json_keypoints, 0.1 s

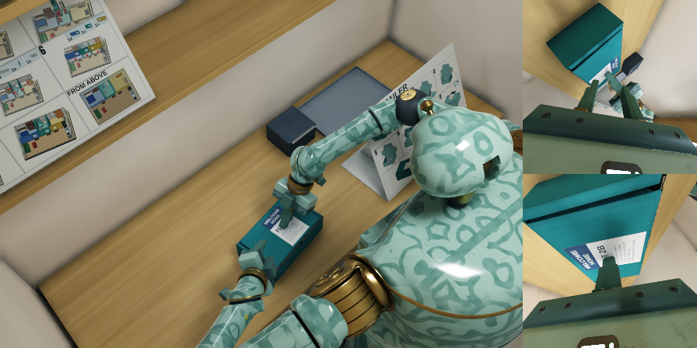R 392 99 94, -12 49 -86, -97 -23 0, 0. L 332 207 154, 54 -65 -54, 64 -9 76, 40. Base. Camera -163 523 1365, 47 -31 -83, -60 -80 -5
{"right": {"points": [406.3, 40.3, 197.6, 401.7, 101.5, 94.0, 382.3, 96.9, 94.1]}, "left": {"points": [267.1, 285.2, 218.8, 351.2, 204.7, 177.1, 312.8, 210.1, 131.8]}, "base": [0.0, 0.0, 0.000]}

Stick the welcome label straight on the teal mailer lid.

{"right": {"points": [404.1, 40.5, 201.5, 399.1, 101.1, 97.6, 379.6, 96.5, 97.7]}, "left": {"points": [275.3, 306.0, 222.4, 354.5, 220.3, 181.6, 316.5, 227.5, 136.2]}, "base": [0.0, 0.1, 0.000]}
